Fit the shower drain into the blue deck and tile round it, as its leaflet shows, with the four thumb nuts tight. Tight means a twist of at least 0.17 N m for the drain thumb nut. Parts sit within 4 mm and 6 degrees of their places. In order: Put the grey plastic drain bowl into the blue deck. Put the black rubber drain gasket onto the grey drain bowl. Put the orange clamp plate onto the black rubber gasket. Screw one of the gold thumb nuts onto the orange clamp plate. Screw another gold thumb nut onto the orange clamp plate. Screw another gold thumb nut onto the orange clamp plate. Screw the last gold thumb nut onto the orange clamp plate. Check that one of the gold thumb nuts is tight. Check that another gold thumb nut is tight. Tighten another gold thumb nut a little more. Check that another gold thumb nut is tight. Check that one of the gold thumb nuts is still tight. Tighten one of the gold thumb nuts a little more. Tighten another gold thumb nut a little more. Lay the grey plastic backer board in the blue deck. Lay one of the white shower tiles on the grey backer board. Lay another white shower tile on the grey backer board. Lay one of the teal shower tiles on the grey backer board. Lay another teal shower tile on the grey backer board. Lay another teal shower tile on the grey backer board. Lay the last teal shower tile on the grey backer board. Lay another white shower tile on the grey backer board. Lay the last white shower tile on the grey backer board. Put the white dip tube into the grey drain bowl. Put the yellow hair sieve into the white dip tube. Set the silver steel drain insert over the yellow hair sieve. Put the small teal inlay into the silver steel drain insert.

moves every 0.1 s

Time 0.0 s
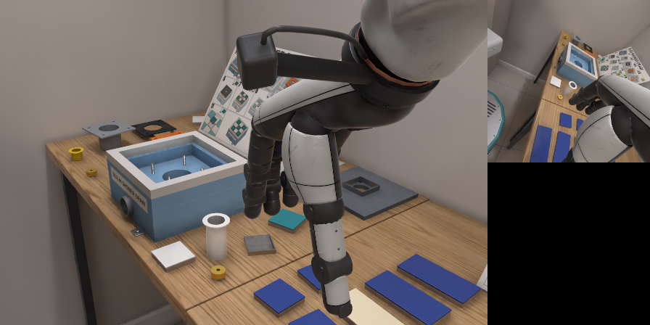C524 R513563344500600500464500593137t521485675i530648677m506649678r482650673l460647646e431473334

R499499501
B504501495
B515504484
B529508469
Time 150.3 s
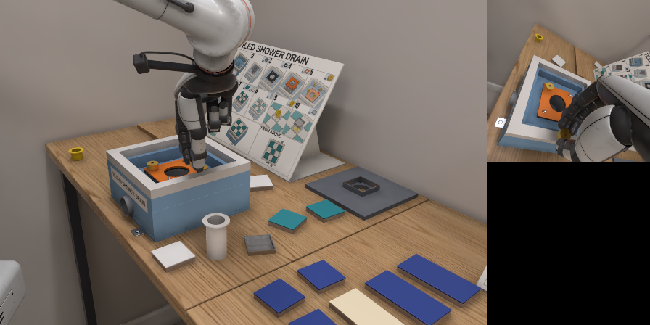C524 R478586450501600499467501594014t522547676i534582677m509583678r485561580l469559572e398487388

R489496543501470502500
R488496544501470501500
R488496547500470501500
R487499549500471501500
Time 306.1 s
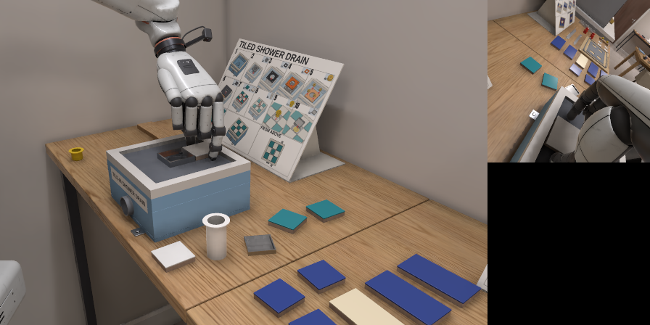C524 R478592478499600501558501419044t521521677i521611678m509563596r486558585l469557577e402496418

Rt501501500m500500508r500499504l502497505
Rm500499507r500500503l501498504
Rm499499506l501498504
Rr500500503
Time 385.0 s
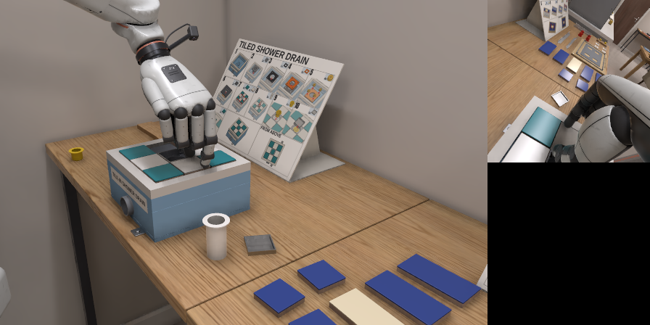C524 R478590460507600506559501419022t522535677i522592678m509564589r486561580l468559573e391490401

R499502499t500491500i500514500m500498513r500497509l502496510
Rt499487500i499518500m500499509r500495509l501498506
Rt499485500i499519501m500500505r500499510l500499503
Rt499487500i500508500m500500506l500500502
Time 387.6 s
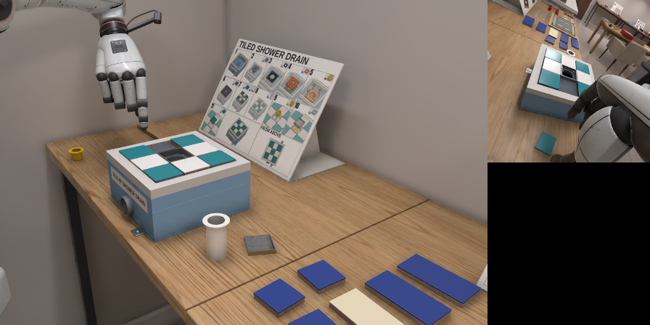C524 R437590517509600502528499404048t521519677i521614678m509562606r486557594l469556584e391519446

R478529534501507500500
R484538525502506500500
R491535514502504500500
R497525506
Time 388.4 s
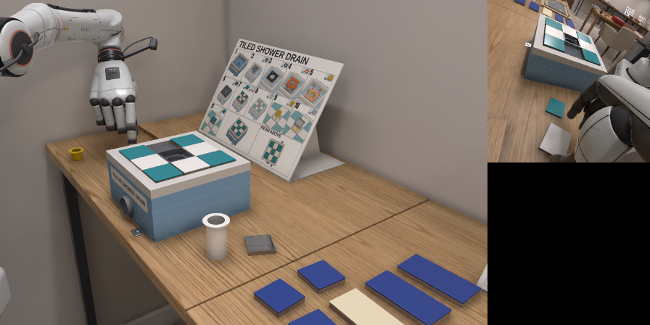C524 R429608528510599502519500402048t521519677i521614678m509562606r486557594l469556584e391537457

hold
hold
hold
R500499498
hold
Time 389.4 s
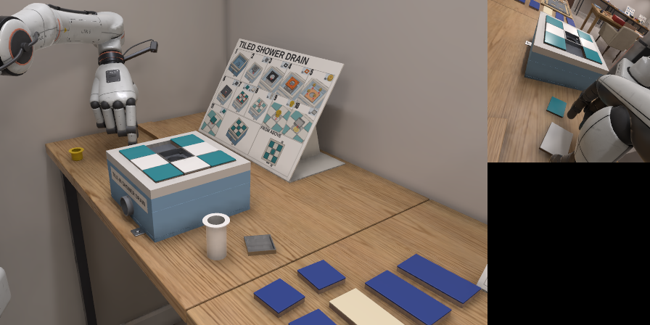C524 R430610528510599502518500402048t521519677i521614678m509562606r486557594l469556584e391537457

R500518498500500500500
R500517498
R500513499
R499507499
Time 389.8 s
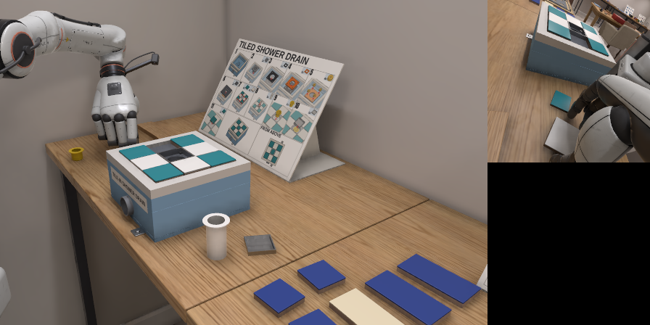C524 R430618527510599501518500402048t521519677i521614678m509562606r486557594l469556584e391539458

hold
hold
Rt500504500i500497500
R500500499t500510500i500492500
Rt500513500i500488500
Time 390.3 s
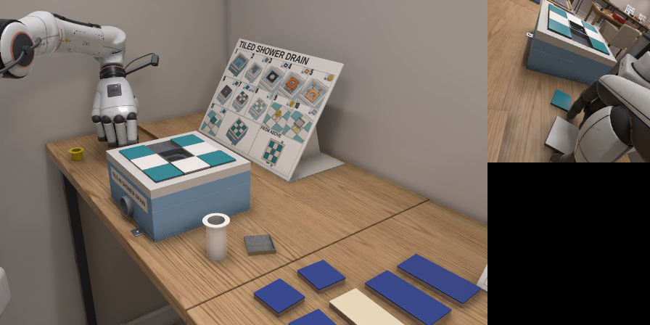C524 R430618527510599502518500402044t521522677i521612678m509562606r486557594l469556584e391538458

Rt500512500i500488500
Rt500500499i500487500
Rt500501499i500497499
Rt501506498i501493498m500500497r500501497l501500498
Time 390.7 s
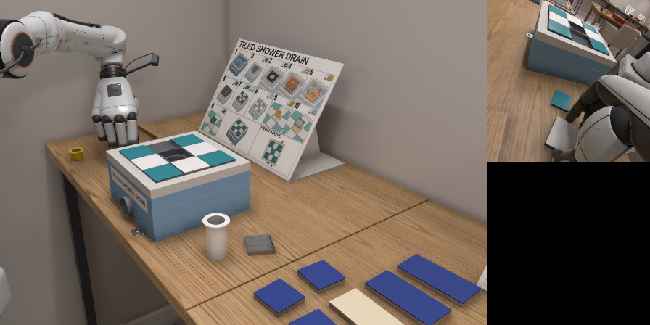C524 R430618527510599502518500402035t521526677i521603679m509562605r486557594l469556584e391538458

Rt501514498i501491498m500499495r500500496l501501496
Rt501514498i501489498r500500496
Ri501488498m500500495r500500496l501501496
Rt501513498m500500495r500500496l501501497
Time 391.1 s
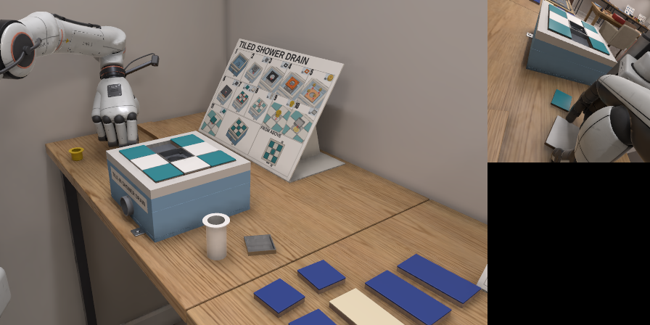C524 R430618527510599502518500402032t521529676i521603678m509561600r486557589l470557580e391539458

Rr500500496l501501497
Rm500500496r500501496l500501497
Rm500500496r499501496l500501497
hold
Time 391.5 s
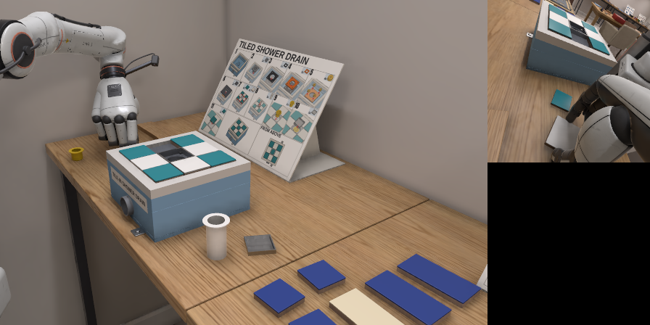C524 R430618527510599502518500402032t521529676i521603678m509561594r486558584l470558576e391539458

R500499499m500501496r499501496l500501497
R500491499
R500480499500499500500
R500464498500497500500m500502498r500502499l500500499
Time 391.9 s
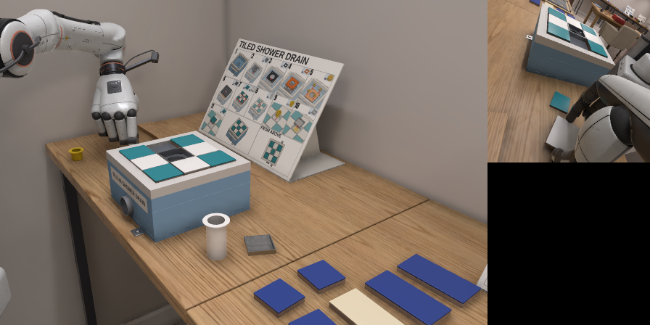C524 R430615527510600502519500402033t521529676i521603678m509562591r486558581l469559573e391537457

R501453496500495500500
R506450488500492500500
R511456478500490500500r500502499
R517465468500490500500
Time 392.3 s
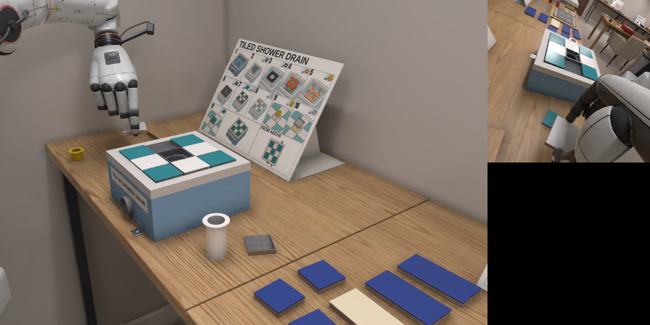C524 R432595523509600503530500405034t521529676i521603678m509564589r486560580l469559572e390524450

R521474460499489500500
R523484455499489500500
R524489454499491499500
R524491453499492499500
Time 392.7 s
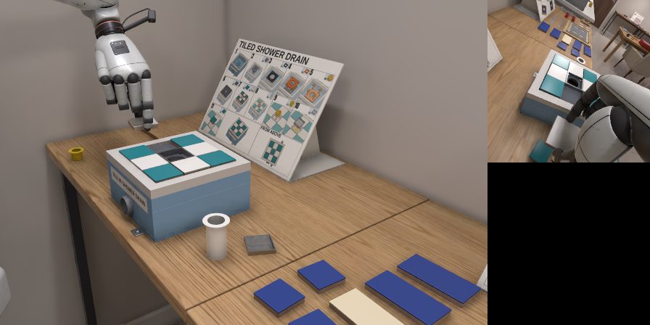C524 R443587506508600505545501411034t521529676i521603678m509564589r486561579l469559572e390505432

R525492453499492500500
R525493453499493500500
R523496457499494499500
R517501468499495499500
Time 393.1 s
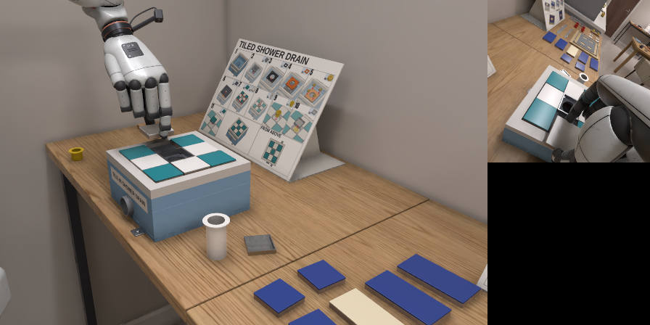C524 R454585487507600506555501416034t521529676i521603678m509564589r486561579l469559572e389494414

R509506481499497499500
R504505491
hold
R500499500499500500500
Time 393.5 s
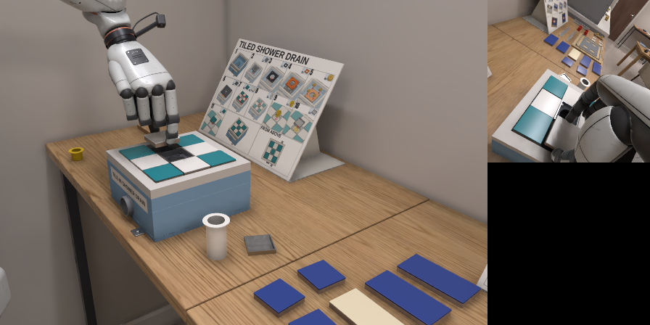C524 R457587482508600506557501418034t521529676i521603678m509564589r486561579l469559572e389493411

hold
hold
hold
R500500499499500500500
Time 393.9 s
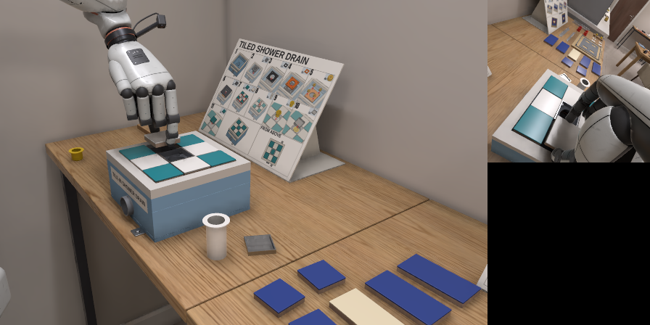C524 R457587482507600505557500418034t521529676i521603678m509564589r486561579l469559572e389493412

R500501500
R500501500498499501500
R500501500498499502500
R500501500499500502500
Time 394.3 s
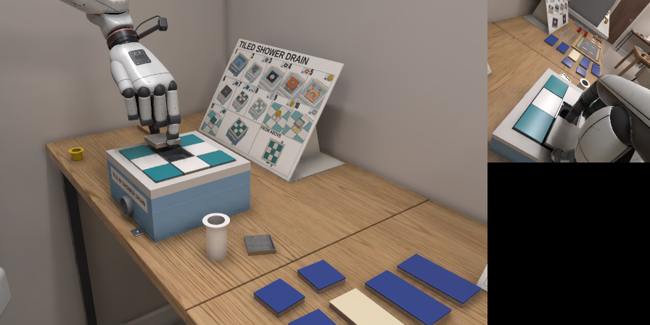C524 R457588482506600503558499419034t521529676i521603678m509564589r486561579l469559572e390494413

R500501500499500501500
R500501500
R500502500
R501502499
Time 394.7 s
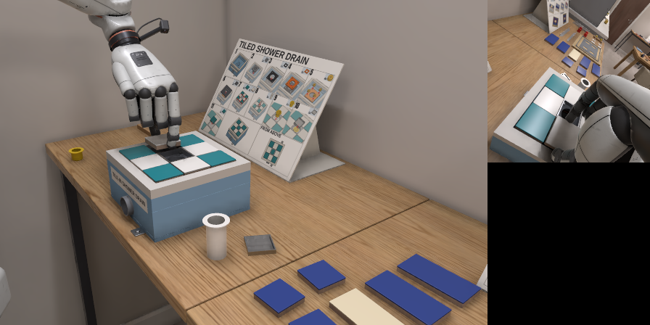C524 R457589482505600502558499419034t521529676i521603678m509564589r486561579l469559572e390494414

R501501499
R500501499502500498500
R498501498503500496500t500512498
R498501497
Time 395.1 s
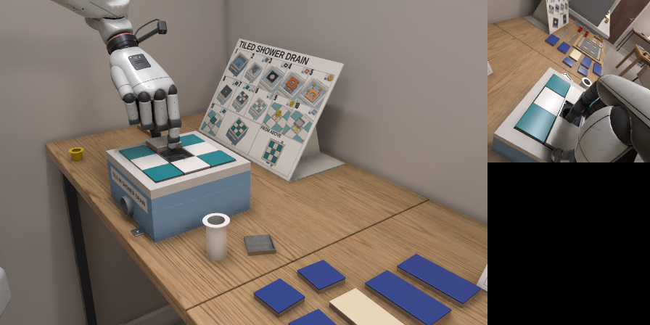C524 R457590482508600504558499418034t521529676i521603678m509564589r486561579l469559572e390494413

hold
R500500499
R500500499
hold
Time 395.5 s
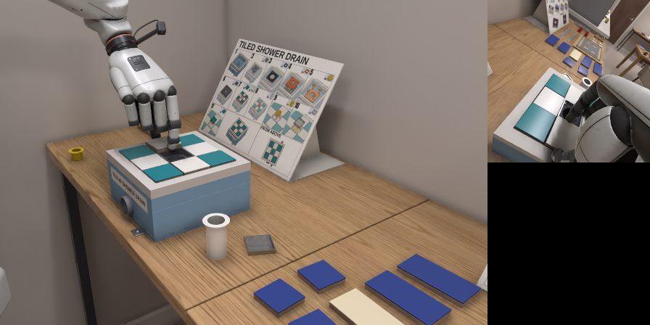C524 R457590482508600504558499418034t521529676i521603678m509564589r486561579l469559572e389494413

hold
Rt500509499i501491499
Rt500503500i500497500
Rt500499500i500501500
Rt500499500i500501500
Rt500498500i500502500
Rt500497500i500502500
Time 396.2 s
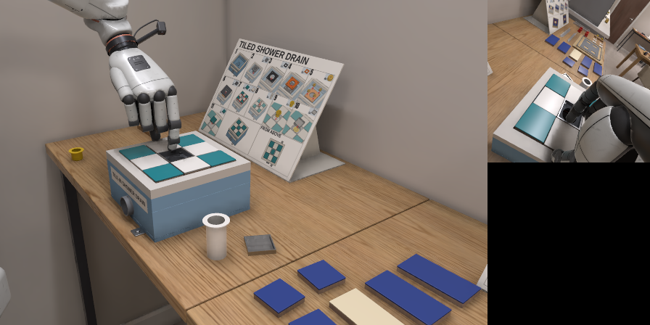C524 R457590482508600504558499418036t521528676i521605678m509564589r486561579l469559572e389494413

Rt500495500i500506500m500499505r500498503l501498503
Rm500498510r500496505l500498505
Rm500497511r500497510l501497508
Rt501499500m500499510l501498507
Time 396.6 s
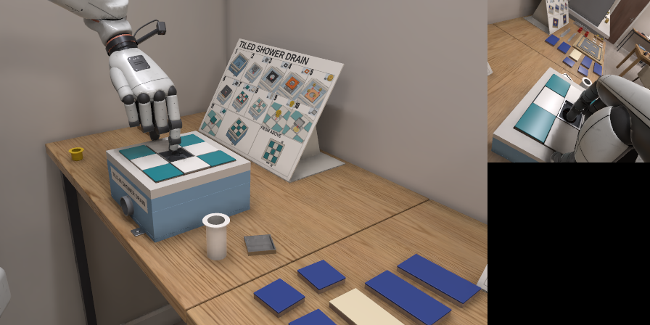C524 R457590482508600504558499418042t521523676i521610678m509562598r486558585l469557577e389494413

Rm500500506r500499505l501500504
Rm500501504r500500503l501500502
Rr500500503l500500503
Rr500500503
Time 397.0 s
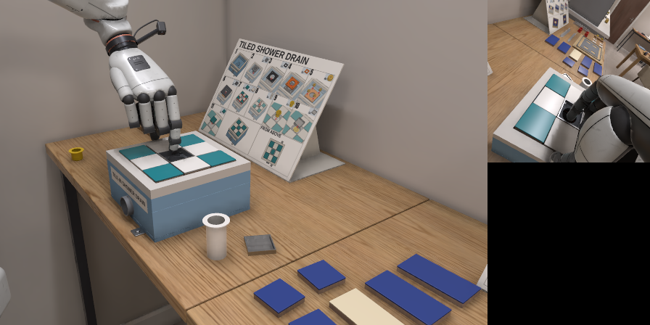C524 R457590482508600504558499419042t521523676i521611678m509562605r486557591l470556582e389494413

hold
Rm500500501r500500501l501500501
Rr500500501
R499498499
R499493499
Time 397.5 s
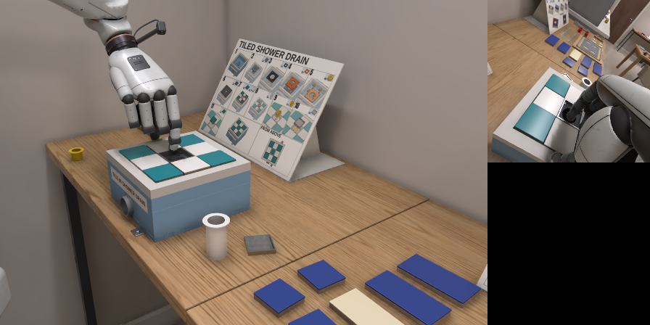C524 R457590482508600504558499418043t521523676i521611678m509562606r486557594l470556585e389494413

R500488499
R500485499
R500485499
R499490499
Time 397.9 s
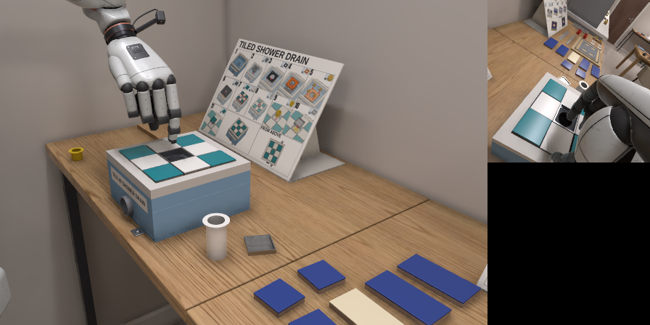C524 R457584482508600505558499418043t521523676i521611678m509562606r486557594l470556585e389493411

hold
hold
hold
Rt500498500i500502500
Rt500491502i500511502
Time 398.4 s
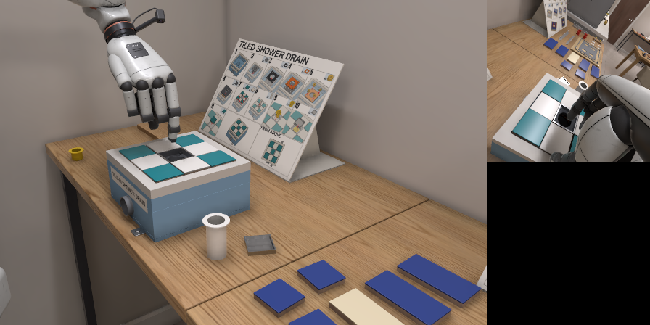C524 R457584482508600504558499419044t521522676i521612678m509562606r486557594l470556585e389493411

Rt500477502i500521502
Rt500473500i500532498
Rt500472497i501524497
Ri501516497
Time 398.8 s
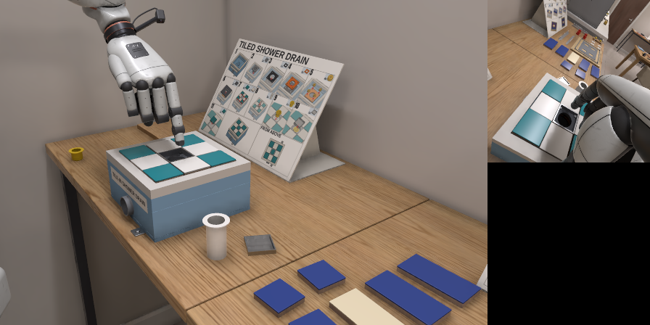C524 R457584482508600504558499418093t521490677i521645677m509562606r486557594l470556585e389493411

Rt500490498
hold
hold
R501491498500499500500t500510502i499495502
R503484494500496500500t500512502i499489502
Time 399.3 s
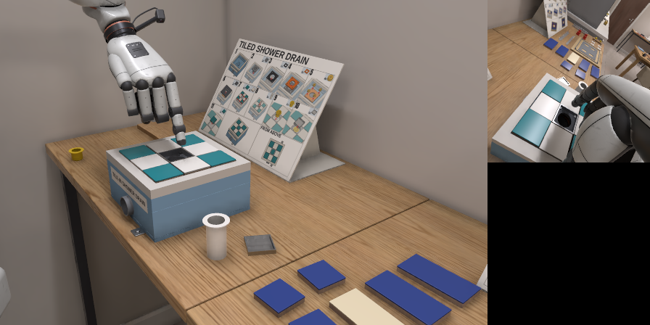C524 R457583482508600504559499419097t521486676i522647677m509562606r486557594l470556585e388493411

R510487479500492501500t500512501
R517495464499487501500t500511500i500489500
R522501455499485501500t500509500i501490500
R522505454499486501500t500510500i501490500
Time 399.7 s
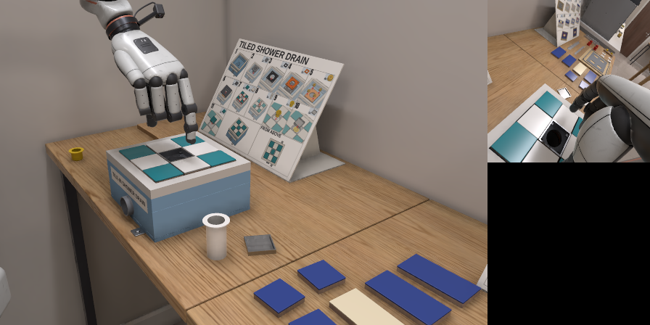C524 R464580469506600505572499430073t521502677i521631678m509562606r486557594l470556585e385488398

R522508455498485501500t500510500i500489500
R522509456498483500500t500510500i500489500
R522509455498482500500t500509500i500489500
R522508454498482500500t500509499i500489494
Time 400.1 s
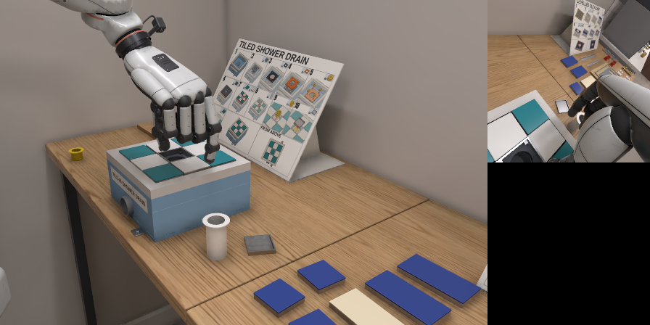C524 R475584450502600504587500450055t521514677i522618678m509562606r486557594l470556585e380485384

R522508455498483500500t500508496i500489488
R522509455498485500500t500508491i501489481
R522511457498487499500t501510484i500496491
R521512459498488499500t501507485i501497492
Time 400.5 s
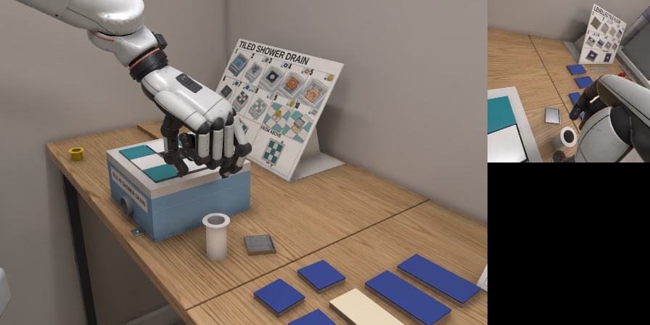C524 R485588431499600502596501473036t522526668i522603661m509562606r486557594l470556585e374485378

R514513471498491499500t500503491
R508513483499493498500t501507494i502493495
R503508494t501501498i500500499
R500502498499499499500t500500499
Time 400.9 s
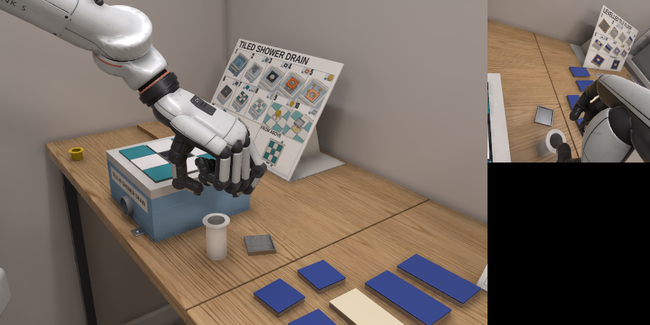C524 R489594423500600501599500484026t523533657i524599657m509562606r486557594l470556585e374485377

Rt500498500
hold
Rt500500499
hold
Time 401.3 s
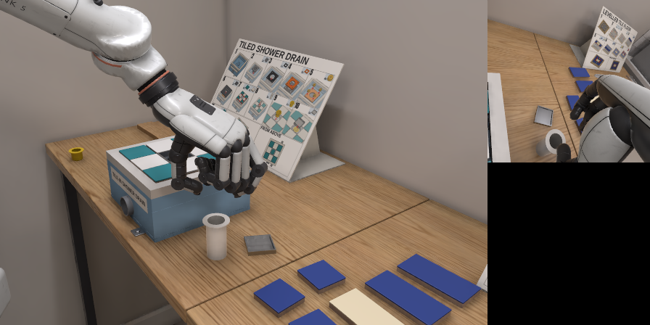C524 R489593423500600500599500484030t523531656i523602658m509562606r486557594l470556585e373485377

R500500500
R500501501
hold
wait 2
R499507499
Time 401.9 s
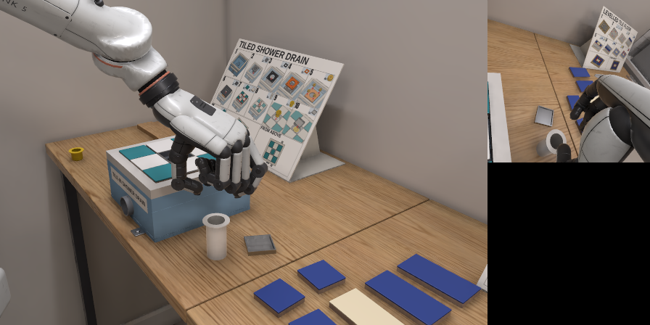C524 R489594423500600500599500484030t523531656i523602658m509562606r486557594l470556585e374485378

R498515498500501500500
R498522499
R498524499
R499522500
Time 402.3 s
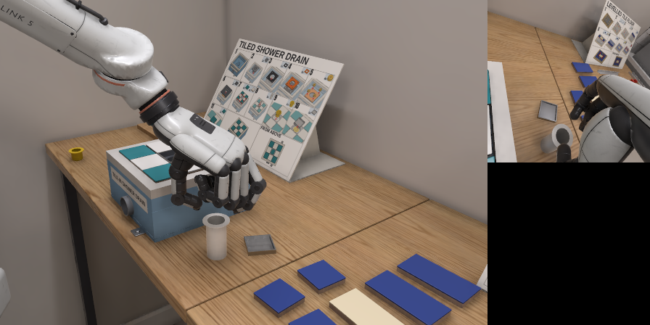C524 R489602423500600500599500483030t523531656i523602658m509562606r486557594l470556585e377485380

R499516500
R500508500
hold
hold
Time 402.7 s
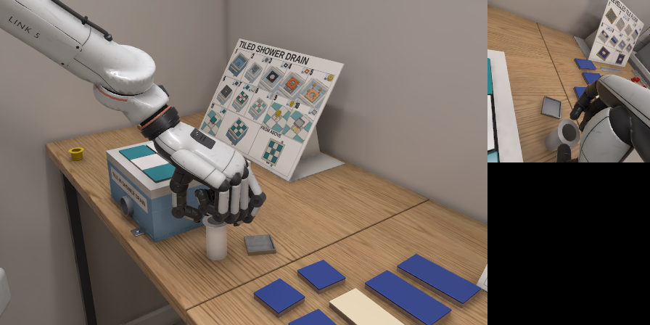C524 R489607422500600500599500483030t523531656i523602658m509562606r486557594l470556585e380485381

Rt501503498i501497498
Rt501508498i501492498
Rt500502500i500499500
Rt500502499i500499499m500500497r500500498l500500498
Rt500503499i500497499m500499495r500500496l500500496
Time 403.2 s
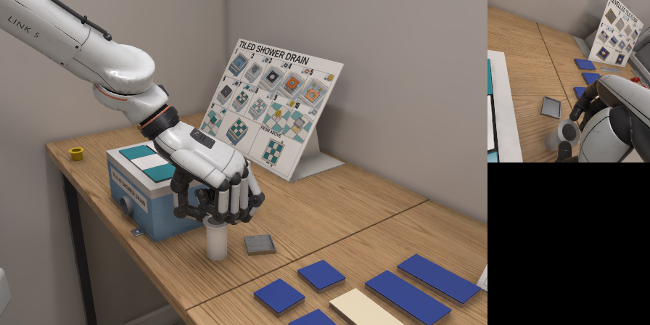C524 R489607422500600500599500483025t523535655i523599657m509562605r486557593l470556584e380485381

Rr500500496
Rm500500495r500500496l501501496
Ri500498500m500500495r500500496l501501497
Rt500502500r500500496l501501497
